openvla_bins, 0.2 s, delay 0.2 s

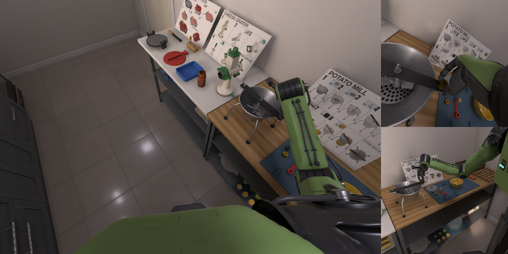R 406 -59 692, 0 52 85, 93 -31 19, 3, tips 2 32 124, 28 56 125, 7 44 69, -10 42 61. Base. Camera 1633, 0 -53 -85

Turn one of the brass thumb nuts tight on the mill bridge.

128 128 128 128 128 128 0 130 128 128 125 128 128 128 128 128 128 128 128 128 128 128
